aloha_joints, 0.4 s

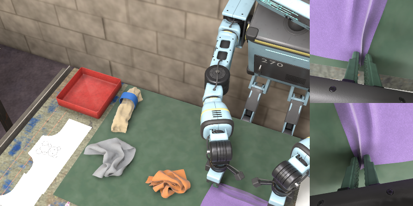R joints 113 -2 -89 26 88 -86 -61, 680 -84 868, 0 3 -100, 100 -2 0, 11. L joints 114 6 -92 36 90 -85 -60, 679 132 868, 0 0 -100, -100 0 0, 11. Torso joints 393. Base. Camera 1409 61 2158, -58 -31 -75, -44 90 -3
[1.989, 0.107, -1.611, 0.625, 1.573, -1.491, -1.053, 0.10, 1.972, -0.041, -1.549, 0.449, 1.539, -1.493, -1.065, 0.10, 0.393, 0.000, 0.000, 0.000]

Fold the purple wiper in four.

[1.986, 0.097, -1.612, 0.605, 1.574, -1.496, -1.063, 0.06, 1.967, -0.036, -1.550, 0.457, 1.537, -1.487, -1.062, 0.06, 0.393, 0.000, 0.000, 0.000]
